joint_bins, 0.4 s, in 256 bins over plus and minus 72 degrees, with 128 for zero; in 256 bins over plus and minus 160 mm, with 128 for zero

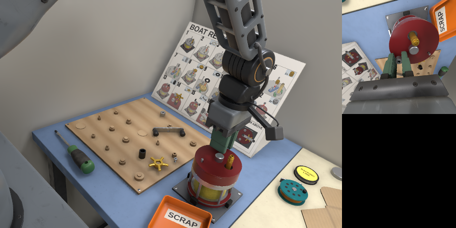R joints 12 39 101 0 40 -100, 520 -99 112, 0 0 -100, -100 5 0, 16. Torso joints 519. Base. Camera 58 -277 455, 70 49 -52, 64 -75 15

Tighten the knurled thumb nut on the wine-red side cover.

128 128 128 129 128 207 26 128 128 128 128
